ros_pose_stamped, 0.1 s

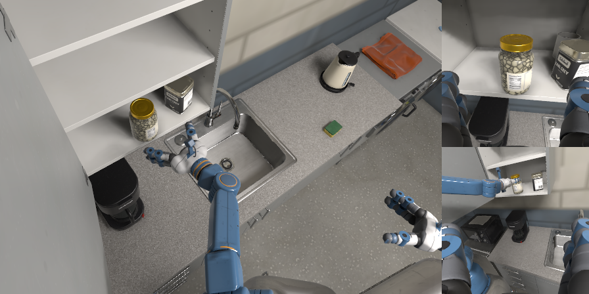R 263 -108 1718, 32 94 -12, 89 -35 -28, 115, tips 0 -72 116, 15 70 117, -15 70 117. L 414 482 1644, 63 75 -18, 77 -63 7, 115, tips 0 72 116, 15 -71 117, -15 -71 117. Camera -74 383 2486, 51 -4 -86, 13 -98 12
right_pose: {position: {x: 0.2629, y: -0.1079, z: 1.7182}, orientation: {x: -0.666, y: -0.342, z: -0.479, w: 0.458}}
right_gripper: {position: 0.1146}
right_thumb: {thumb_x: 0.0000, thumb_y: -0.0716, thumb_z: 0.1158}
right_index: {index_x: 0.0153, index_y: 0.0704, index_z: 0.1174}
right_middle: {middle_x: -0.0153, middle_y: 0.0704, middle_z: 0.1174}
left_pose: {position: {x: 0.4144, y: 0.4822, z: 1.6437}, orientation: {x: -0.685, y: -0.347, z: -0.589, w: 0.250}}
left_gripper: {position: 0.1146}
left_thumb: {thumb_x: 0.0000, thumb_y: 0.0719, thumb_z: 0.1156}
left_index: {index_x: 0.0152, index_y: -0.0706, index_z: 0.1173}
left_middle: {middle_x: -0.0152, middle_y: -0.0706, middle_z: 0.1173}

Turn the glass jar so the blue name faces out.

right_pose: {position: {x: 0.2626, y: -0.1081, z: 1.7185}, orientation: {x: -0.666, y: -0.342, z: -0.479, w: 0.458}}
left_pose: {position: {x: 0.4171, y: 0.4740, z: 1.6314}, orientation: {x: -0.693, y: -0.349, z: -0.569, w: 0.274}}
